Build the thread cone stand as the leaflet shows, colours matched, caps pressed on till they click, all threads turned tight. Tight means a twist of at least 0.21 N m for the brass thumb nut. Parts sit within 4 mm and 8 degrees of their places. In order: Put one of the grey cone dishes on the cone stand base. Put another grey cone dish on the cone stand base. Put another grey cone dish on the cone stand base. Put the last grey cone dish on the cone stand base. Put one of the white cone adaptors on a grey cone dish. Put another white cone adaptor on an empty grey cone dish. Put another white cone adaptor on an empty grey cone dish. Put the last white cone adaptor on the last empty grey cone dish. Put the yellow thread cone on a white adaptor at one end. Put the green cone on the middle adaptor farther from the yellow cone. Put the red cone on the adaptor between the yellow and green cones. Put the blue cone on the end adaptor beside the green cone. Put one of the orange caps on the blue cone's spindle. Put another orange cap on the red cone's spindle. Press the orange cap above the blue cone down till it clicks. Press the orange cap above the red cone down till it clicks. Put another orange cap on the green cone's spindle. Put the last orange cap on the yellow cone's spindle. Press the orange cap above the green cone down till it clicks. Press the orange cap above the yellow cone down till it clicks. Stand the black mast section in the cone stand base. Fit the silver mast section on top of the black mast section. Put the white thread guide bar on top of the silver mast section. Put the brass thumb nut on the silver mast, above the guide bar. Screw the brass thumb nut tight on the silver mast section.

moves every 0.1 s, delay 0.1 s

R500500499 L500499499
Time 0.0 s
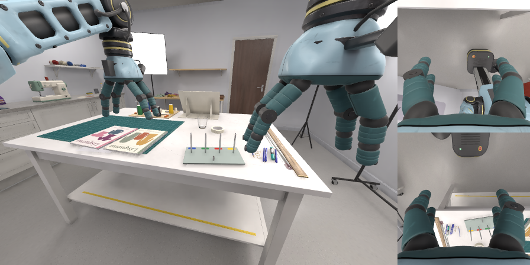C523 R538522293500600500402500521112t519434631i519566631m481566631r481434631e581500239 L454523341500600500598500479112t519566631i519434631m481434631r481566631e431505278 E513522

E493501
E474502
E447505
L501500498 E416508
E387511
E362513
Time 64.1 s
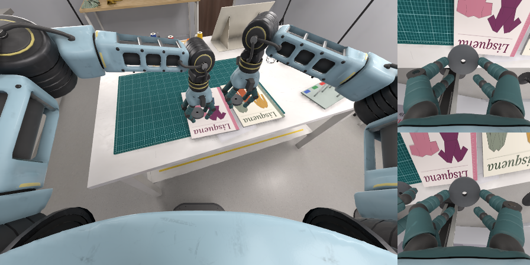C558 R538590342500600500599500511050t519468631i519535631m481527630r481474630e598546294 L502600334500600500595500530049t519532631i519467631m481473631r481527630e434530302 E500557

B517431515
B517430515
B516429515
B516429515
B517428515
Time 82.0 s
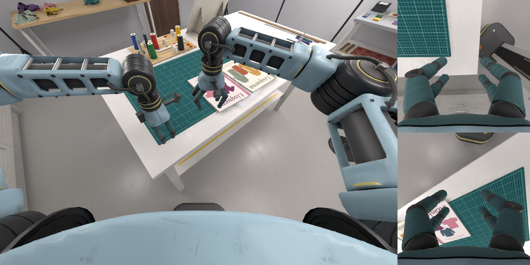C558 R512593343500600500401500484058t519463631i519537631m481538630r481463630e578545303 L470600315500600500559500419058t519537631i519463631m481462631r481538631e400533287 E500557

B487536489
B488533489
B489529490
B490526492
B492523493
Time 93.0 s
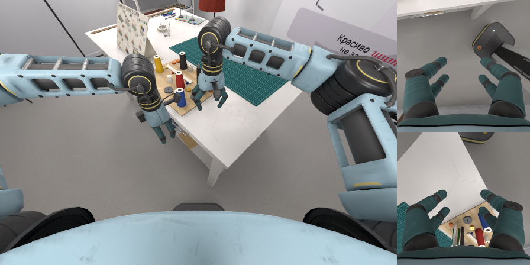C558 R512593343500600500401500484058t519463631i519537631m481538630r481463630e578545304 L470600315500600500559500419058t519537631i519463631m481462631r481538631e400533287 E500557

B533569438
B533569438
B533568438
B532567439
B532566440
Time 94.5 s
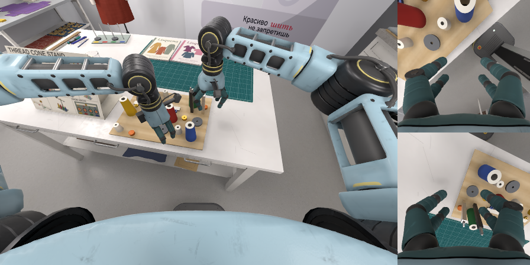C558 R512593342500600500401500484058t519463631i519537631m481538630r481463630e578545303 L470600315500600500559500419058t519537631i519463631m481462631r481538631e400533287 E500557

B516536468
B514532472
B512528475
B511523479
B509519483
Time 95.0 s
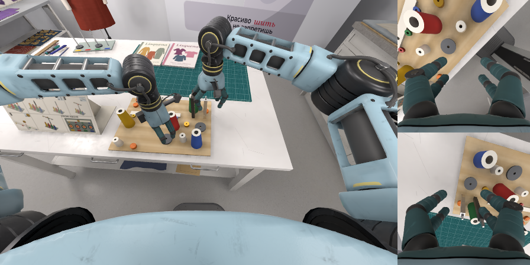C558 R512593342500600500401500484058t519463631i519537631m481538630r481463630e578545303 L470600315500600500559500419058t519537631i519463631m481462631r481538631e400533287 E500557

B506515487
B504510491
B502505495
hold
hold
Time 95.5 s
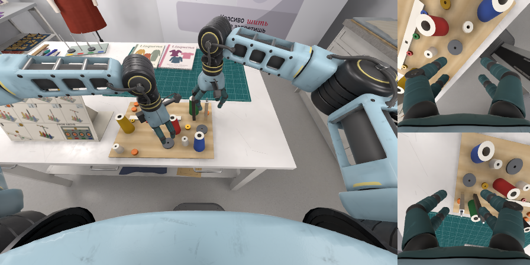C558 R512593342500600500401500484058t519463631i519537631m481538630r481463630e578545303 L470600315500600500559500419058t519537631i519463631m481462631r481538631e400533287 E500557

hold
hold
hold
R497511501 L495513502
R495524502 L490528505500501500500
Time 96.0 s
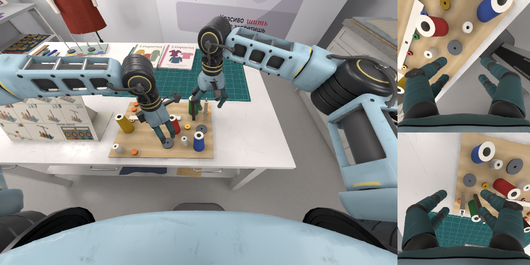C558 R512593342500600500401500484058t519463631i519537631m481538630r481463630e578545303 L470600315500600500559500419058t519537631i519463631m481462631r481538631e400533287 E500557

R490542505500501500500 L483547510
R487554508 L479558513500501500500
R485562509500502500500 L482557510
R486562508 L488548506
R490553505 L495530501e503510504
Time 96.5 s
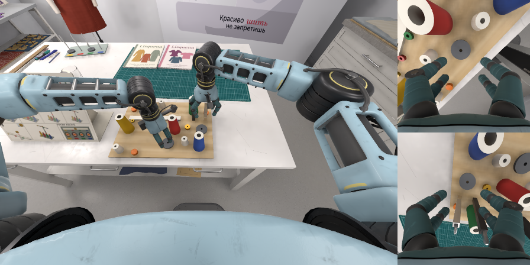C558 R508610345500600499401500485058t519463631i519537631m481538630r481463630e572552304 L464619319500600499558499419058t519537631i519463631m481462631r481538631e398542287 E500557

R495541502
R498524499
R501511499
hold
hold
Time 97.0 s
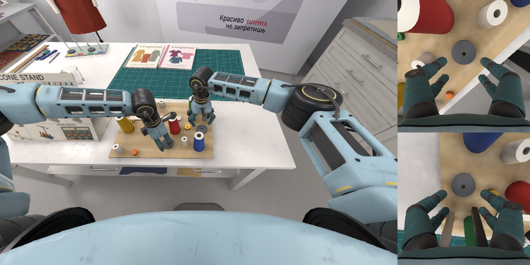C558 R505626347500600500401500486058t519463631i519537631m481538630r481463630e568560304 L462627320500600500558500419058t519537631i519463631m481462631r481538631e398544288 E500557

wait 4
R501499499
hold
hold
R502506499 L501507500500501500500
R502514499 L501514500
R502521499 L501521499
R501523499 L501522499
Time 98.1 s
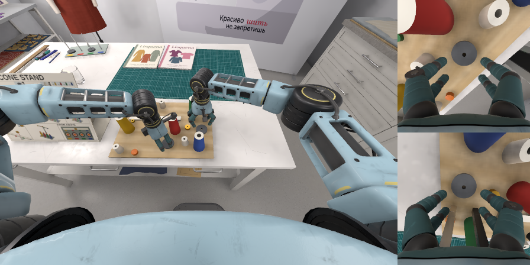C558 R506629347500600500401500486058t519463631i519537631m481538630r481463630e568562304 L462629320500600500557500418058t519537631i519463631m481462631r481538631e399546289 E500557

R501520499 L501519499
R500514499 L501514499
R500508498 L500508499
hold
hold
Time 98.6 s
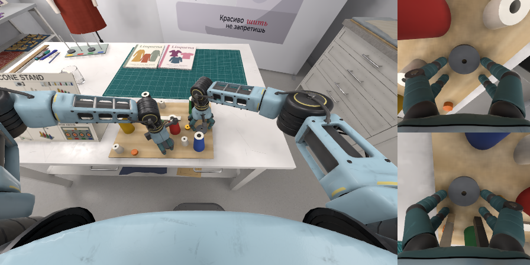C558 R505636347500600500401500486058t519463631i519537631m481538630r481463630e567564303 L462636320500600500557500418058t519537631i519463631m481462631r481538631e400549290 E500557

Rt500505501i500495501m500495501r500505501 Lt500495500i500505500m500505500r500495500
hold
Rt500505500i500495500m500495500r500505500 Lt500495500m500505500
Rt500505500i500495500m500495500r500505500 Lt500495500i500505500m500505500r500495500
Rt500505500i500495500m500495500r500505500 Lt500495500i500505500m500505500r500495500
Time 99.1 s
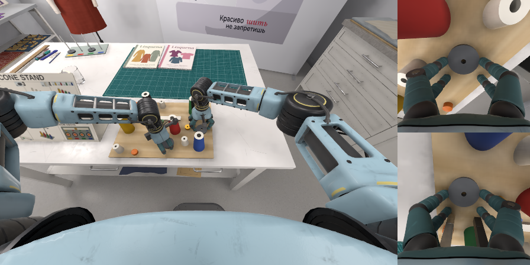C558 R505636347500600500401500486051t519467631i519534631m481533631r481468631e566564304 L462636320500600500557500418052t519533631i519465631m481466631r481535631e400549290 E500557

Lt500500499i500501500m500505500r500495500
Rt500503499i500496499 Lt500501500r500495500
Rt500503499i500494499m500497499r500503499 Lt500496499i500506499m500504499r500496499
Rt500505499i500493499m500496499r500504499
Lm500502500
Lt500495500m500502500r500498500
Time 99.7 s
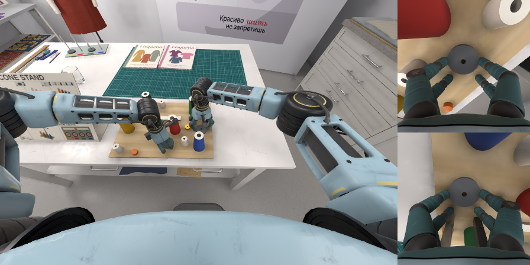C558 R505636347500600500401500486048t519469631i519534631m481527630r481473631e566564304 L462636320500600500557500418049t519532631i519466631m481472630r481530631e400549290 E500557

Lt500496500r500497500
Lr500498500
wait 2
R501490500
R501478499
R501458499
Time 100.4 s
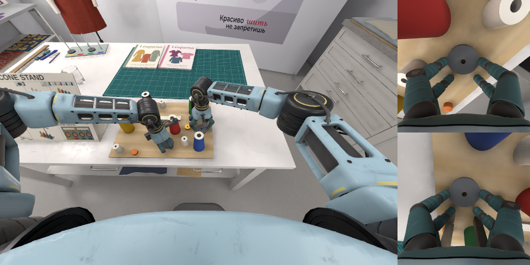C558 R505635347500600500401500486048t519469631i519534631m481525630r481475630e567564304 L462636320500600500557500418049t519532631i519466631m481473630r481527630e400549290 E500557

R502442498
R506429498
R512426497500498500500
R517439495500483500500
R521458494500466500500
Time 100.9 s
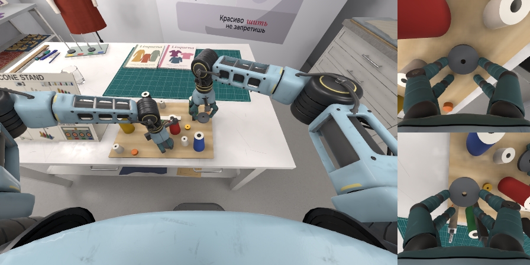C558 R508609346500600501401500484048t519469631i519534631m481525630r481476630e571554304 L462636320500600500557500418049t519532631i519466631m481473630r481527630e400549290 E500557

R522475494500450500500
R522485495500442500500 L501499499
R523491494500438499500 L501492499
R524494494500437499500 L501481499
R526496493500436499500 L502463499
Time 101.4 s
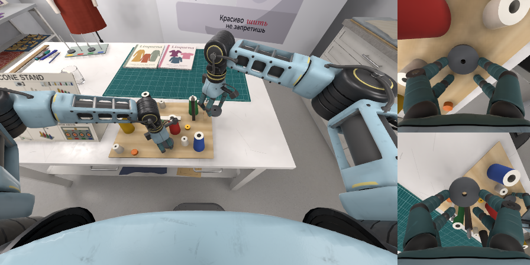C558 R517600344499600501439500421048t519469631i519534631m481525630r481476630e581549302 L462635320500600500557500418049t519531631i519466631m481474630r481527630e400548290 E500557

R527498492500436499500 L504448499
R529500492500436499500 L514440501500494500500e505473500
R529501492500436499500 L526439504500486501500e515473508
R530501493500436499500 L541449507500471501500e532475519
R530501493500436500500 L554461510500456500500e545480526
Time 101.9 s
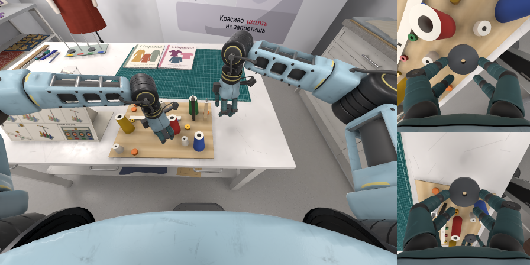C558 R528599342500600501527501404048t519469631i519534631m481525630r481476630e591549299 L468613321500600500565500424049t519531631i519466631m481474630r481527630e400540289 E500557

R530501493500436500500 L565474512500447500500e556483529
R530501492500436499500 L571482513500443500500
R529501492500437499500 L573485513500443500500
R528501492500439499500 L571487513501445499500
R523501493500448500500 L561489510501454499500
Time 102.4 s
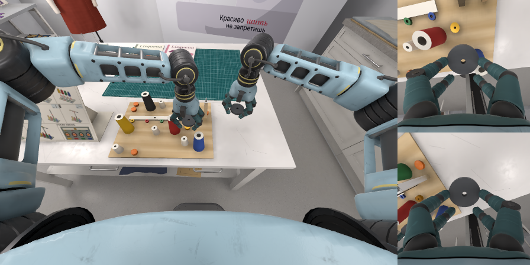C558 R540600339500600500593500464048t519469631i519534631m481525630r481476630e600549293 L495603327499600499600501490049t519531631i519466631m481474630r481527630e422532300 E500557

R518500494500459500500 L546492508501465499500
R510499496500475500500 L527495504501479499500
R504499498
R499499499500496499500 L502499500
hold
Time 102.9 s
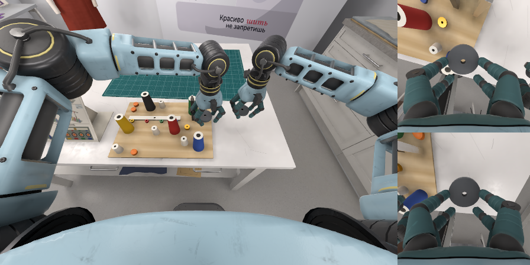C558 R546600337499600500600501510048t519469631i519534631m481525630r481476630e605550289 L510600330499600500595501530049t519531631i519466631m481474630r481527630e439532303 E500557

hold
hold
hold
hold
R498500499 L498500499
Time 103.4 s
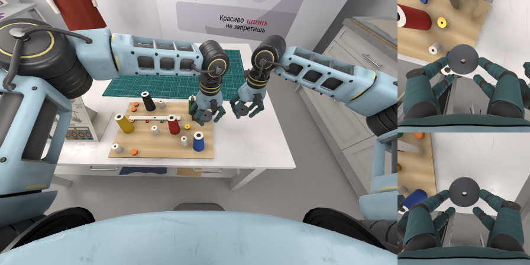C558 R546600337500600500599500510048t519469631i519534631m481525630r481476630e605550289 L510600330499600500595500530049t519531631i519466631m481474630r481527630e440532303 E500557

hold
L498500499500499500500
hold
R499499498
hold
hold
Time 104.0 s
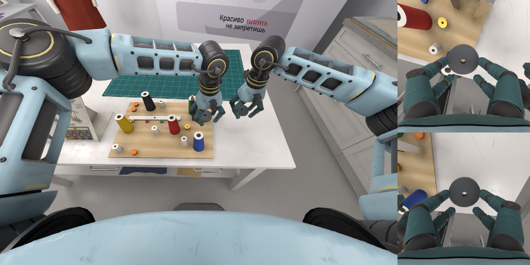C558 R546600337500600500599500510048t519469631i519534631m481525630r481476630e605550289 L510600330499600500595501531049t519531631i519466631m481474630r481527630e439532303 E500557

R499499499 B500499501
B499496504
B497491507
B496486511
B495481516
B494477520
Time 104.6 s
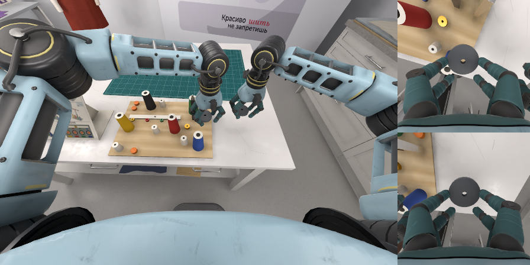C558 R546600337500600500599500510048t519469631i519534631m481525630r481476630e606550289 L510600330500600500595500531049t519531631i519466631m481474630r481527630e440532302 E500557

B493473524
B492468527
B490464531
B489460534
B489456537
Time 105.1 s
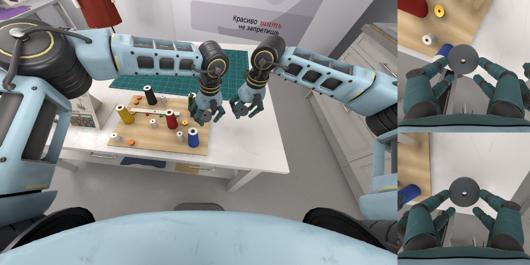C558 R546600337500600500599500510048t519469631i519534631m481525630r481476630e606550289 L510600330500600500595500531049t519531631i519466631m481474630r481527630e440532302 E500557

B488452540
B487449544
B487446547
B487443549
B486440551
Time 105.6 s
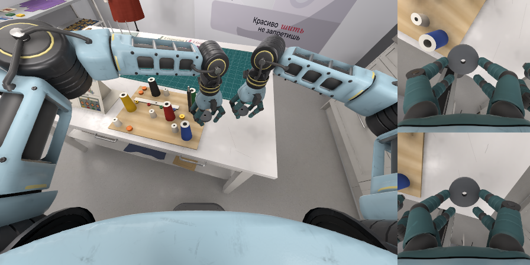C558 R546600337500600500599500510048t519469631i519534631m481525630r481476630e605550289 L510600330499600500595500531049t519531631i519466631m481474630r481527630e440532303 E500557

B485437553
B484435554
B484434556
B484433557
B484431559
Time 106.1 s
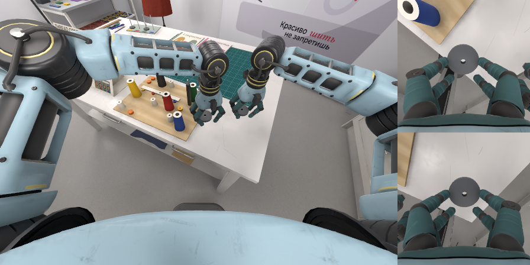C558 R546600338500600500599500510048t519469631i519534631m481525630r481476630e605550289 L510600330499600500595500531049t519531631i519466631m481474630r481527630e440532303 E500557

B484430559
B484430559
B484430559
B484430560
B484431559
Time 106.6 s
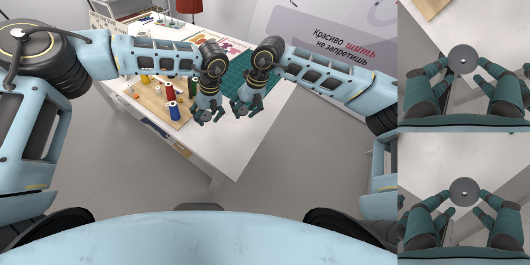C558 R546600338500600500599500510048t519469631i519534631m481525630r481476630e605550289 L510600330499600500595501531049t519531631i519466631m481474630r481527630e440532303 E500557

B484432558
B484433557
B485434556
B485436554
B485438552
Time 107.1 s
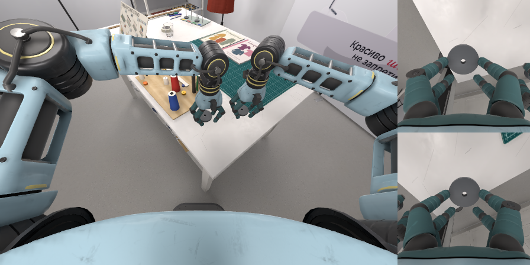C558 R546600338500600500599500510048t519469631i519534631m481525630r481476630e605550289 L510600330499600500595501531049t519531631i519466631m481474630r481527630e440532303 E500557

B486440551
B487443549
B487447546
B487450542
B488453539
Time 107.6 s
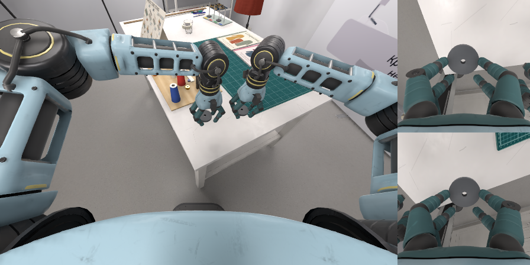C558 R546600338500600500599500510048t519469631i519534631m481525630r481476630e605550289 L510600330499600500595501531049t519531631i519466631m481474630r481527630e439532303 E500557

B489457537
B490461534
B491465530
B492469526
B493474522
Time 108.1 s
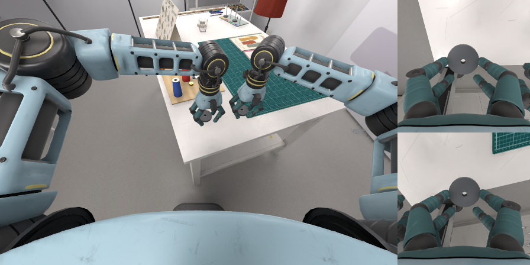C558 R546600338500600500599500510048t519469631i519534631m481525630r481476630e605550289 L510600330499600500595501531049t519531631i519466631m481474630r481527630e439532303 E500557

B494478519
B495483515
B497487511
B498492507
hold
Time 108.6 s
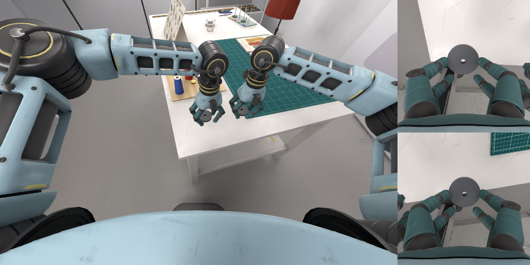C558 R546600338500600500599500510048t519469631i519534631m481525630r481476630e605550289 L510600330499600500595501531049t519531631i519466631m481474630r481527630e439532303 E500557

B500498501
B500497501
B499493503
B498490504
B498487505
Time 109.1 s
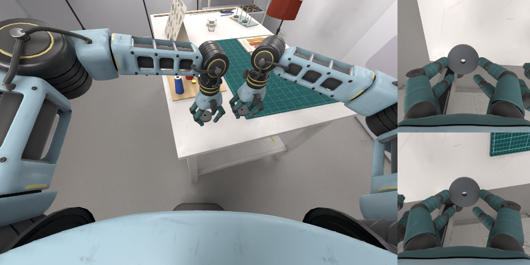C558 R546600337500600500599500510048t519469631i519534631m481525630r481476630e606550289 L510600330500600500595500531049t519531631i519466631m481474630r481527630e440532302 E500557

B498484507
B498481508
B497479509
B497476510
B497473512
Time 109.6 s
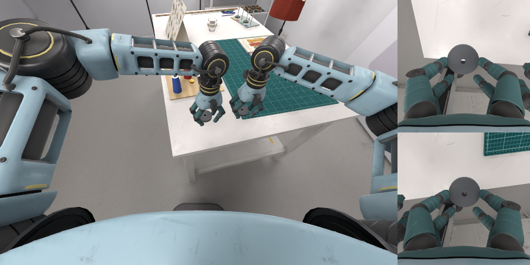C558 R546600337500600500599500510048t519469631i519534631m481525630r481476630e605550289 L510600330499600500595500531049t519531631i519466631m481474630r481527630e440532303 E500557

B496471513
B496468514
B496465515
B496463516
B495461517
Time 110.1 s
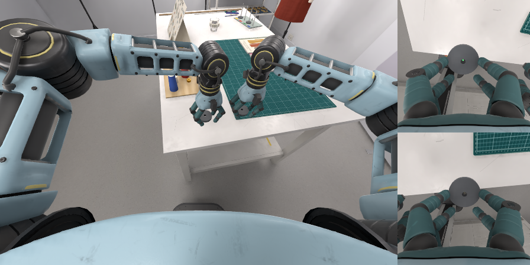C558 R546600337500600500599500510048t519469631i519534631m481525630r481476630e606550289 L510600330500600500595500531049t519531631i519466631m481474630r481527630e440532303 E500557

B495458518
B494455519
B494453520
B494451521
B494449522
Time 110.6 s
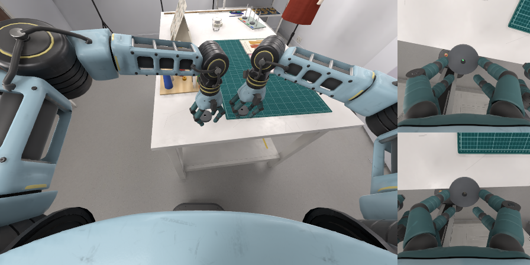C558 R546600337500600500599500510048t519469631i519534631m481525630r481476630e605550289 L510600330499600500595500531049t519531631i519466631m481474630r481527630e440532303 E500557

B494447523
B494445523
B494443524
B493442525
B493440526
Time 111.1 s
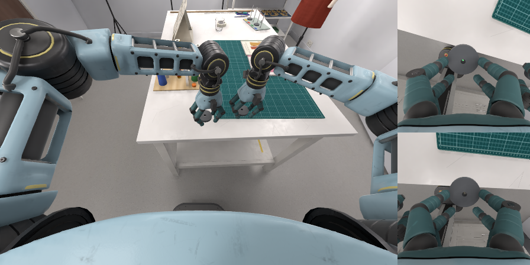C558 R546600337500600500599500510048t519469631i519534631m481525630r481476630e605550289 L510600330499600500595500531049t519531631i519466631m481474630r481527630e440532303 E500557

B493439527
B493437527
B493436527
B493434528
B493433529
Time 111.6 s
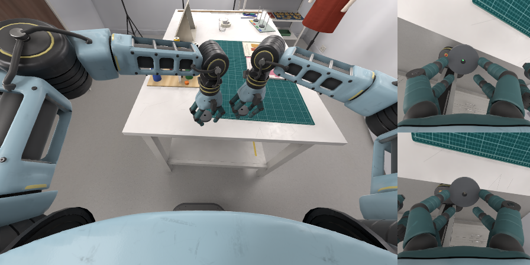C558 R546600338500600500599500510048t519469631i519534631m481525630r481476630e608550290 L510600330499600500595500531049t519531631i519466631m481474630r481527630e442532302 E500557

B493432529
B493432529
B492431530
B492430530
B492430530
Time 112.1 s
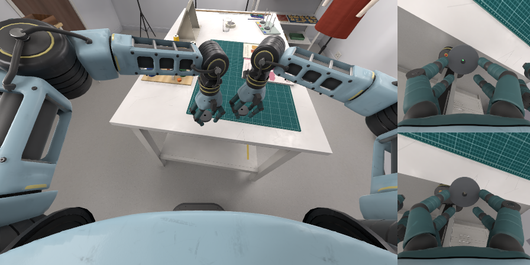C558 R546600337500600500599500510048t519469631i519534631m481525630r481476630e605550289 L510600330499600500595501531049t519531631i519466631m481474630r481527630e440532303 E500557

B493430530
B492429531
B492428531
B492429531
B493429530
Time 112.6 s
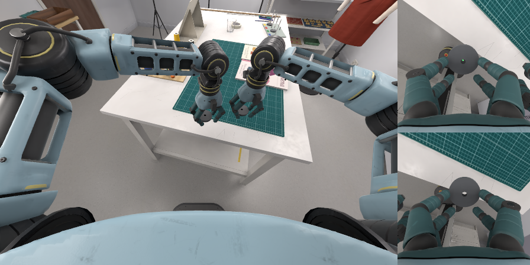C558 R546600337500600500599500510048t519469631i519534631m481525630r481476630e605550289 L510600330499600500595501531049t519531631i519466631m481474630r481527630e440532303 E500557

B493429530
B492429530
B492430530
B492431530
B493432530
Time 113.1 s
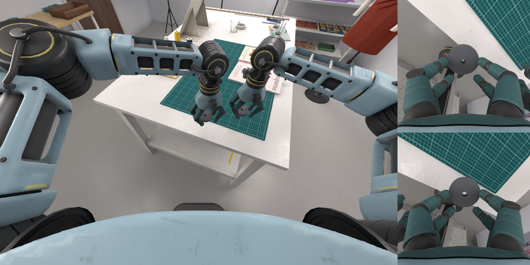C558 R546600337500600500599500510048t519469631i519534631m481525630r481476630e605550289 L510600330499600500595501531049t519531631i519466631m481474630r481527630e439532303 E500557

B493432529
B493433529
B492434528
B493435528
B493436527
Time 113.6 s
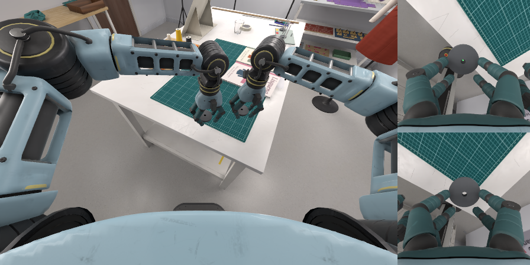C558 R546600337500600500599500510048t519469631i519534631m481525630r481476630e608550290 L510600330499600500595501531049t519531631i519466631m481474630r481527630e442532302 E500557

B493438527
B493439526
B493441526
B494443525
B494445524
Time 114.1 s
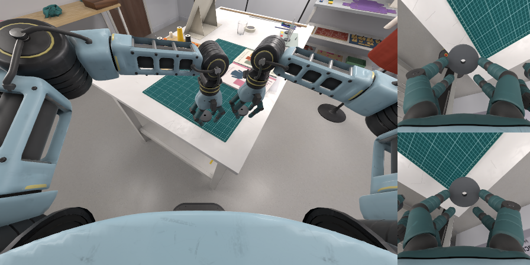C558 R546600338500600500599500510048t519469631i519534631m481525630r481476630e605550289 L510600330499600500595501531049t519531631i519466631m481474630r481527630e439532303 E500557

B494446523
B494448522
B494450521
B494452520
B494454520
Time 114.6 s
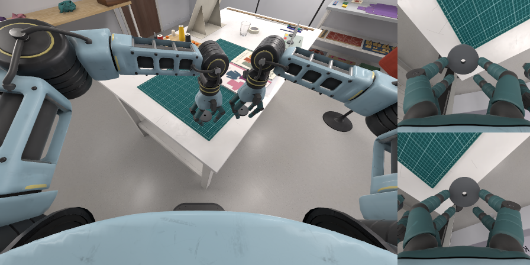C558 R546600337500600500599500510048t519469631i519534631m481525630r481476630e605550289 L510600330499600500595501531049t519531631i519466631m481474630r481527630e439532303 E500557

B495457519
B495460518
B496462516
B496464515
B496466514
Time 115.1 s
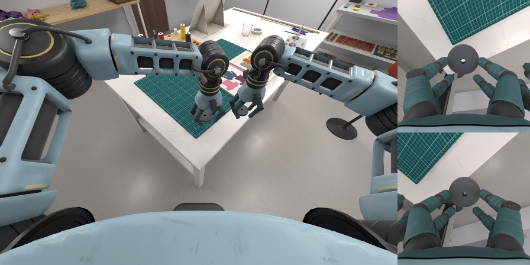C558 R546600337500600500599500510048t519469631i519534631m481525630r481476630e605550289 L510600330499600500595501531049t519531631i519466631m481474630r481527630e439532303 E500557

B496469514
B496472512
B497475511
B497478510
B497480509
